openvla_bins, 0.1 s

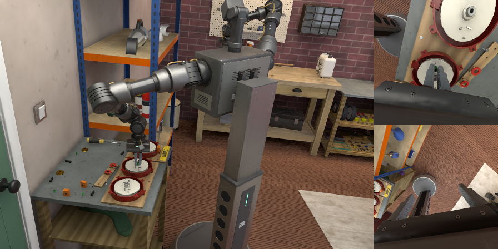R 245 -388 1972, -7 90 44, 77 -23 60, 110. L -243 189 1536, -7 90 44, -100 -4 -9, 9. Base. Camera 949, 7 -90 -44

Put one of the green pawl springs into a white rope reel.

128 128 128 128 128 128 255 128 129 129 128 128 128 19 128 128 128
